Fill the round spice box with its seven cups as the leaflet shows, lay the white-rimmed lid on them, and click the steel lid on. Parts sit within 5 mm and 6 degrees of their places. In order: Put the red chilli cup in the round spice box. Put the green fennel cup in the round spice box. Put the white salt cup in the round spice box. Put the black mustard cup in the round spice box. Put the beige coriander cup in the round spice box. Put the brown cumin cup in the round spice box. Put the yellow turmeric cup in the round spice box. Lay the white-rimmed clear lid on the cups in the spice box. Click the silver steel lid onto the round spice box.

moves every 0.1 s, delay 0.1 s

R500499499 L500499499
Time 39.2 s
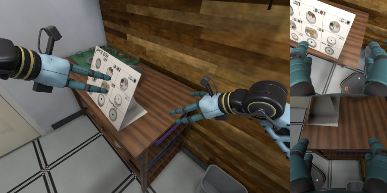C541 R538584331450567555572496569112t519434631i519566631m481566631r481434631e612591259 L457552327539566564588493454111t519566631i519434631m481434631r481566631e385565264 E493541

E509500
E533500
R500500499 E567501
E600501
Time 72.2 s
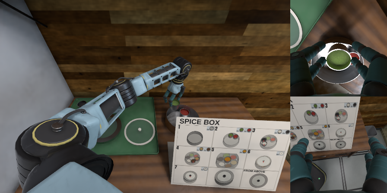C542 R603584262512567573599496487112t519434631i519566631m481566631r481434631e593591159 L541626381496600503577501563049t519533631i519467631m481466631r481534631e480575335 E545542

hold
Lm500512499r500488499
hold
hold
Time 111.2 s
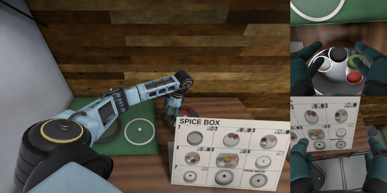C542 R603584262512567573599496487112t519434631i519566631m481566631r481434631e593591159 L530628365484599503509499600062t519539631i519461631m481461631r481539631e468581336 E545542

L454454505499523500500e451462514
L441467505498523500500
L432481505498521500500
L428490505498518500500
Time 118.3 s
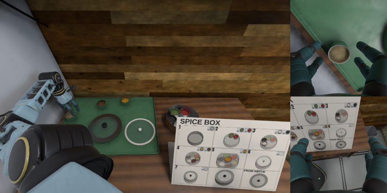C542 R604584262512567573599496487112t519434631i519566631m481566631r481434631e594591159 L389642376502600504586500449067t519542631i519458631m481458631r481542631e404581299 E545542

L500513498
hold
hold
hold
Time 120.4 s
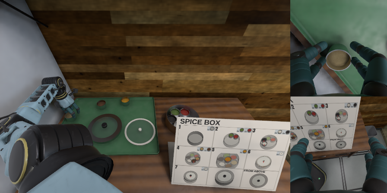C542 R604584262512567573599496487112t519434631i519566631m481566631r481434631e594591159 L389646376502600504586500449043t519530631i519470631m481466632r481534632e405582300 E545542

L500497499t500503500i500497500m500507499r500492499
L500486499m500508499
L501471499
L505453499500503500500r500491499e494491497
L510441498500505500500e494490498
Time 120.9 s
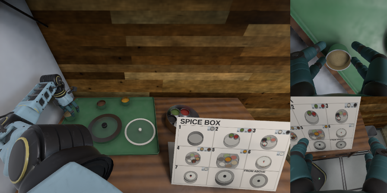C542 R604584262512567573599496487112t519434631i519566631m481566631r481434631e594591159 L390639376502600505586500449048t519532631i519468631m481466632r481534632e403581298 E545542

L521437499500508500500m500509498r500491498
L533442498500509500500
L547456499499510500500r500490498
L558471499499510500500m500510498
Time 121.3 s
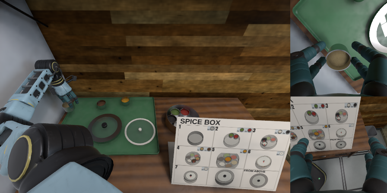C542 R604584262512567573599496487112t519434631i519566631m481566631r481434631e594591160 L398620376503600505581501441048t519533631i519468631m481466631r481534631e402578298 E545542

L565486500499509500500
L567496500499508499500r500490498
L556505499499507499500m500511499
L542510498500506499500r500489498
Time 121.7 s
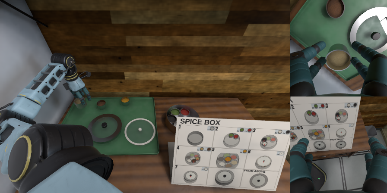C542 R604584262512567573599496487112t519434631i519566631m481566631r481434631e594591159 L419617377502600504575501434048t519533631i519468631m481466631r481534631e403577301 E545542

L524508498500505499500
L512505498
L504501499m500512498
L501500499500500499500r500488498
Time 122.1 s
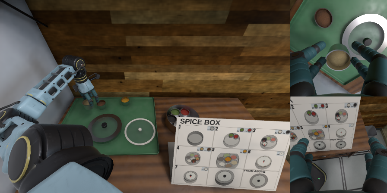C542 R604584262512567573599496487112t519434631i519566631m481566631r481434631e594591159 L425620376503600504572501431048t519533631i519468631m481466631r481534631e403578301 E545542

hold
Lm500513498
Le503506500
Le507515501
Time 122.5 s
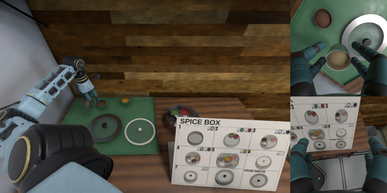C542 R604584262512567573599496487112t519434631i519566631m481566631r481434631e594591159 L425620376504600504572500431048t519533631i519468631m481466631r481534631e404578302 E545542

Lr500487498e512523502
Lm500514498e515526503
Le518527504
Le515521504
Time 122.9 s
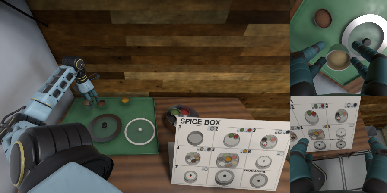C542 R604584262512567573599496487112t519434631i519566631m481566631r481434631e594591159 L425620376504600504572500431048t519533631i519468631m481466631r481534631e408586302 E545542

Lm500514498r500486498
hold
Lm500515498
hold
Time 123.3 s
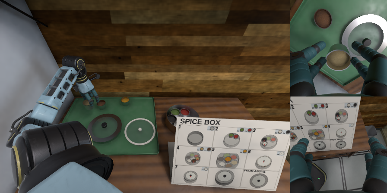C542 R604584262512567573599496487112t519434631i519566631m481566631r481434631e594591159 L425620376504600504572500431048t519533631i519468631m481466631r481534631e410589303 E545542

Lr500485498
hold
Lm500515497 B501500498
B503498488
Lm500516497r500484498 B507496472
B512494455
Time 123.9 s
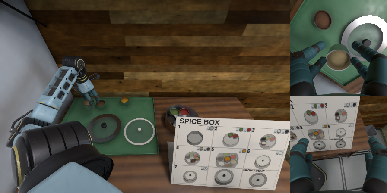C542 R604584262513567573599496487112t519434631i519566631m481566631r481434631e595591158 L425620376504600504572500431048t519533631i519468631m481466631r481534631e413589304 E545542

B516493442
B517491435
Lr500483497 B517490434
Lm500516497 B516491438
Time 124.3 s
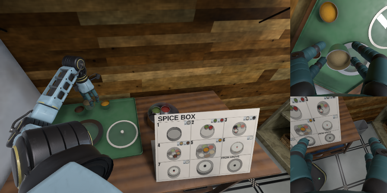C542 R604584262512567573599496487112t519434631i519566631m481566631r481434631e594591157 L425620376504600504572500431048t519533631i519468631m481466631r481534632e413589305 E545542

B514493446
B511495460
Lm500517496r500483496 B506497478
Lr500482496
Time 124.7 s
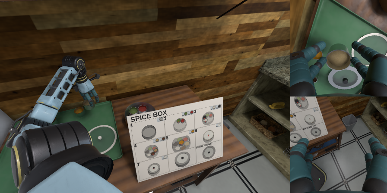C542 R603584262512567573599496487112t519434631i519566631m481566631r481434631e593591159 L424620376503600504572500431048t519533631i519468631m481466631r481534632e410589303 E545542

hold
hold
hold
Lr500482496
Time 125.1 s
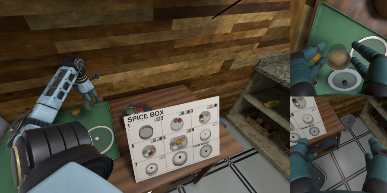C542 R604584262512567573599496487112t519434631i519566631m481566631r481434631e595591160 L425620376504600504572500431048t519533631i519468631m481466631r481534631e411589303 E545542

Lm500518497
hold
hold
L515500499500503500500r500481495e496493502
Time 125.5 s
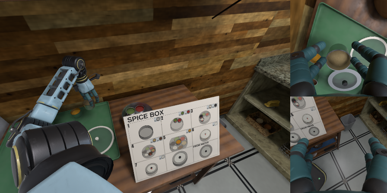C542 R604584262512567573599496487112t519434631i519566631m481566631r481434631e594591159 L425620376504600504572500431048t519533631i519468631m481466631r481534631e410589303 E545542

L532500499500506500500m500519496e494486505
L551501499500509500500e497485511
L563502498500512500500
L571502497500513499500m500520496
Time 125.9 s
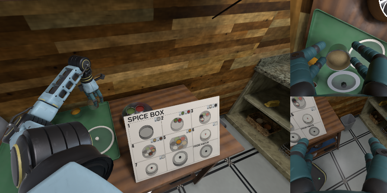C542 R604584262512567573599496487112t519434631i519566631m481566631r481434631e594591159 L435620377503600503567500426049t519533631i519468631m481466631r481533631e409585306 E545542

L574502498500513499500
L575502498500512499500
L574502498500510499500m500521496r500481496
L571502498500509498500e518467535
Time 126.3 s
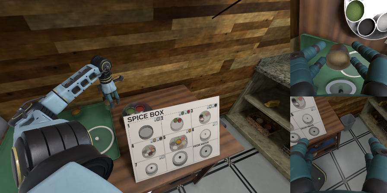C542 R604584262512567573599496487112t519434631i519566631m481566631r481434631e594591159 L459621377503600503556501417049t519533631i519468631m481466631r481533631e413578316 E545542

L564502498500508498500m500521495e522471533
L561503498500508498500e531496528
L563503499501509498500m500522495e543522523
L570504499501512498500
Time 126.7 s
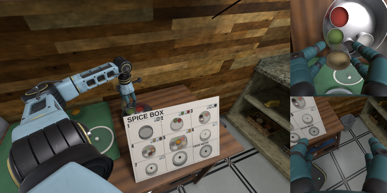C542 R604584262512567573599496487112t519434631i519566631m481566631r481434631e594591159 L480623376503600502548500412049t519533631i519468631m481466631r481533631e422574326 E545542

L574506499501516498500
L565507498501517499500
L546507497501516499500m500522495
L526505496501513499500
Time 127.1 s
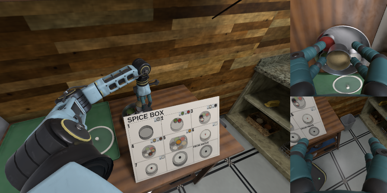C542 R604584262512567573599496487112t519434631i519566631m481566631r481434631e593591159 L502626376504600501533499406049t519533631i519468631m481466631r481533631e440584331 E545542

Lm500523495r500480497
hold
hold
Lr500479496
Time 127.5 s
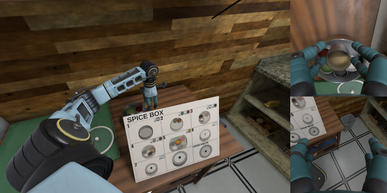C542 R604584262512567573599496487112t519434631i519566631m481566631r481434631e594591159 L507627376505600501525500403049t519533631i519468631m481467631r481534631e442584331 E545542

hold
L500499499
Lr500478495
L499504499
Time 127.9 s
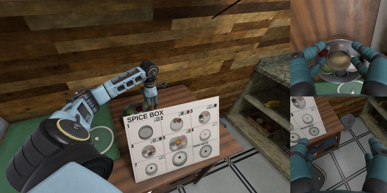C542 R604584262512567573599496487112t519434631i519566631m481566631r481434631e594591159 L507627376506600501525500403049t519533631i519468631m481467631r481534632e442584331 E545542

L499514500m500522494
L499523500r500477495
L500528500
L500529500r500477494
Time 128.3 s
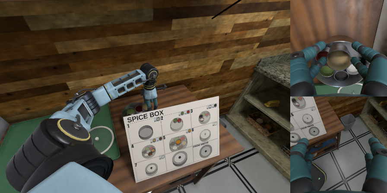C542 R604584262512567573599496487112t519434631i519566631m481566631r481434631e594591159 L507633376505600501525500403049t519533631i519468631m481467631r481534632e442586331 E545542

L500529500
L500528499r500476494
L500525499
L500519499
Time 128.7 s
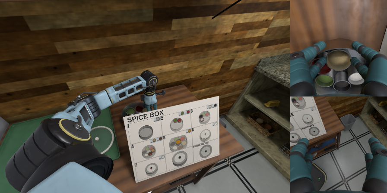C542 R604584262512567573599496487112t519434631i519566631m481566631r481434631e594591159 L507643376505600501525500403049t519533631i519468631m481467631r481534631e443588329 E545542

hold
Lr500476494
Lm500523494
hold
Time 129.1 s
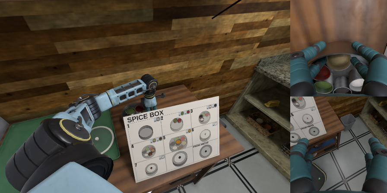C542 R604584262512567573599496487112t519434631i519566631m481566631r481434631e594591159 L507646376505600501525500403049t519533631i519468631m481467631r481534631e443589329 E545542

L499499499r500476493
Lt500505500i500495500m500519496r500480495
Lt500507500i500493500m500516497r500483496
L500500499m500515497r500484496
Lm500513497r500485496
Lm500512498r500486497
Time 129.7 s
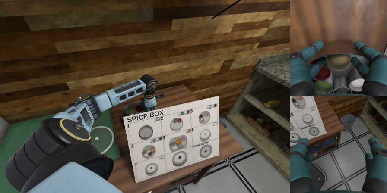C542 R604584262512567573599496487112t519434631i519566631m481566631r481434631e594591159 L507646376506600501525500403061t519539631i519462631m481466631r481534631e443589329 E545542

L501500499m500512498r500487497
Lm500511498r500488498
Lm500510498r500490498
L500499500m500509498
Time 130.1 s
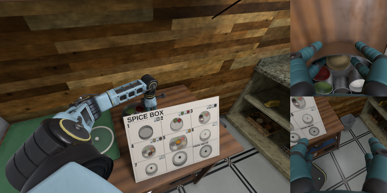C542 R604584262512567573599496487112t519434631i519566631m481566631r481434631e594591159 L507646376505600501525500403062t519539631i519461631m481465631r481534630e443589329 E545542

Lm500508499r500492499
Lr500493499
Lm500507499r500494500
Lm500506500r500495500
Lm500505500r500496500
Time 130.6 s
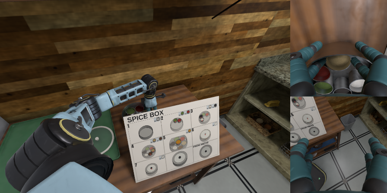C542 R604584262512567573599496487112t519434631i519566631m481566631r481434631e594591159 L507646376505600501525500403062t519539631i519461631m481465631r481534631e443589329 E545542

Lm500504500r500496500
Lm500503500r500497500
Lm500502500r500498500
Lm500501500r500499500
hold
Lm500499500r500501500
hold
Lm500498500r500502500
Lm500498500r500502500
Lm500497500r500503500
hold
Lr500502500
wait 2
L499485499e501500501
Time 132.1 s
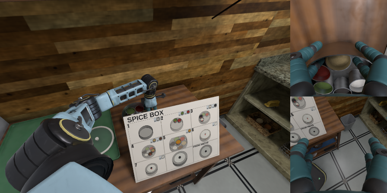C542 R604584262512567573599496487112t519434631i519566631m481566631r481434631e594591159 L507646376505600501525500403062t519539631i519461631m481461631r481539631e443589329 E545542

L499470499500499500500
L494452501500496500500
L487443504500491500500
L472446510500487499500
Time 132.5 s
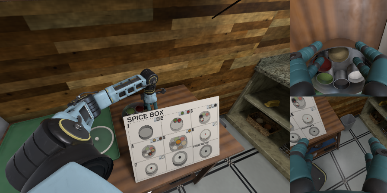C542 R604584262512567573599496487112t519434631i519566631m481566631r481434631e594591159 L506633377506600502529500404062t519539631i519461631m481461631r481539631e441586330 E545542

L456456516500485499500
L443471520500484499500e464476495
L435484522501484499500e460475491
L431493518501483499500e456469487
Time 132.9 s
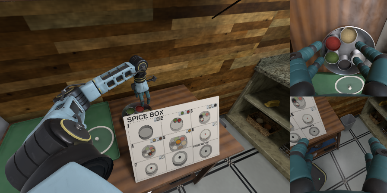C542 R604584262512567573599496487112t519434631i519566631m481566631r481434631e594591159 L490622383507600503545500411062t519539631i519461631m481461631r481539631e430578330 E545542

L430497513501483499500e455462484
L435497506501485499500e461475480
L440496502501487499500
L440498497501488499500
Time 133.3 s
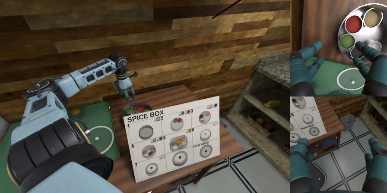C542 R604584262512567573599496487112t519434631i519566631m481566631r481434631e594591159 L469621387509599506560500420062t519539631i519461631m481461631r481539631e417570323 E545542

L435499494501488500500
L429500490501487501500
L426500488500487501500
L426501485500488501500
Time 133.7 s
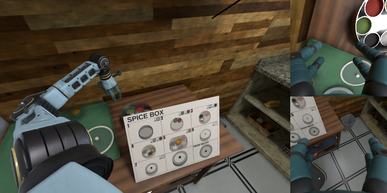C542 R604584262512567573599496487112t519434631i519566631m481566631r481434631e594591159 L447620385509599509570500429062t519539631i519461631m481461631r481539631e411580312 E545542

L427501483500489501500
L428501482500489501500
L428501481500489501500
L429501480500489501500
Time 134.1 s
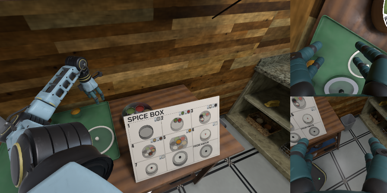C542 R604584262512567573599496487112t519434631i519566631m481566631r481434631e594591160 L424620380509599510579499438062t519539631i519461631m481461631r481539631e407585302 E545542

L429501479500489501500
L430502479500489501500
L430503479500490501500
L430504479500490501500
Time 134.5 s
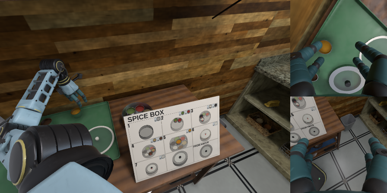C542 R604584262512567573599496487112t519434631i519566631m481566631r481434631e594591160 L401620375508599512585500448062t519539631i519461631m481461631r481539631e404586294 E545542

L430505479500490500500e496498489
L430508479500489500500
L431511479501487500500
L434517480501485501500
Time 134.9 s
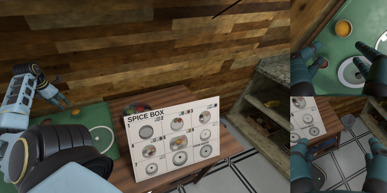C542 R604584262512567573599496487112t519434631i519566631m481566631r481434631e594591160 L378622369507599514591499459062t519539631i519461631m481461631r481539631e403584292 E545542

L439523481501482501500
L451527484501482501500
L468526489501485501500
L484521493501489501500
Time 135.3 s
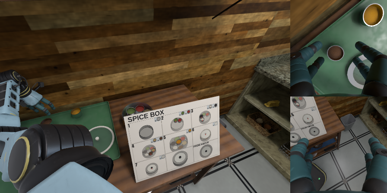C542 R604584262512567573599496487112t519434631i519566631m481566631r481434631e594591160 L361629364505598517597499476062t519539631i519461631m481461631r481539631e402582293 E545542

L494513496
hold
hold
hold
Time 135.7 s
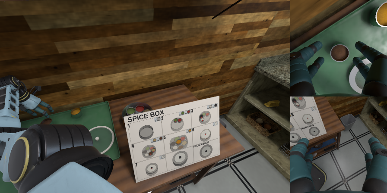C542 R604584262512567573599496487112t519434631i519566631m481566631r481434631e594591160 L359632364503598517598500482062t519539631i519461631m481461631r481539631e402583292 E545542

hold
hold
hold
L501500499
hold
hold
L501499499
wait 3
L501509498t500503500i500497500m500497500r500503500
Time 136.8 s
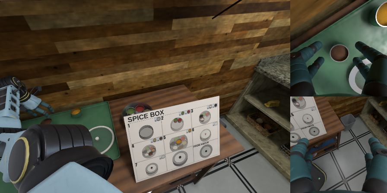C542 R604584262512567573599496487112t519434631i519566631m481566631r481434631e594591160 L359633364503598517598500482062t519539631i519461631m481461631r481539631e402583292 E545542

L502518497
L502525497e505510501
L501526497e506510502
L501523498
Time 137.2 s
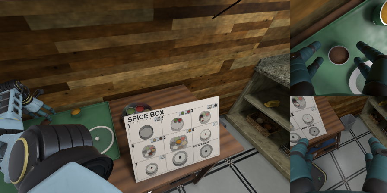C542 R604584262512567573599496487112t519434631i519566631m481566631r481434631e594591160 L360640363503598517598500482067t519542631i519458631m481458631r481542631e404586292 E545542

L501519498
L501512499
hold
L500502499
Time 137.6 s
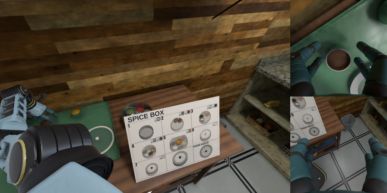C542 R604584262512567573599496487112t519434631i519566631m481566631r481434631e594591160 L360645363503598517598500482067t519542631i519458631m481458631r481542631e405587293 E545542

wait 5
L500498500
hold
hold
hold
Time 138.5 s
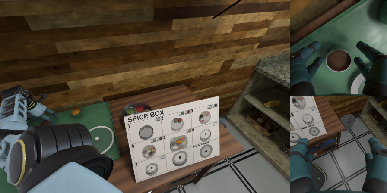C542 R604584262512567573599496487112t519434631i519566631m481566631r481434631e594591160 L360645363503598517598500482067t519542631i519458631m481458631r481542631e405587293 E545542

L500500499t500494500i500506500m500506500r500494500
Lt500488500i500512500m500512500r500488500
Lt500499500i500502500m500502500r500498500
Lt500492499i500513499m500513499r500487499
Lt500484497i500525494m500526494r500474494
